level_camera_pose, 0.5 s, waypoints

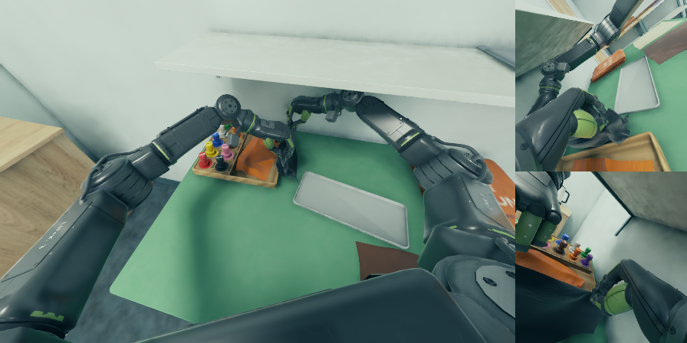R 124 387 570, -35 91 21, -78 -41 48, 0, tips 20 33 124, 23 47 124, 6 42 123, -10 43 56, -22 42 51. L 81 393 400, 35 94 0, -94 35 2, 0, tips 20 -47 122, 23 -62 123, 6 -46 125, -10 -43 56, -22 -41 51. Base. Head -12 50. Camera 499, 0 77 64, 100 0 0
R531597393465591521422459548000t500500500i500500500m500500500r500500500l500500500 L520598350535594500406535502000t500500500i500500500m500500500r500500500l500500500 B500500500 E500500

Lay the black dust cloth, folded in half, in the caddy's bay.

R507608398475596515419471550000t499536482i494484492m498488492l501499501 L496609355504600500400504507000t500473483i498508497m497517488
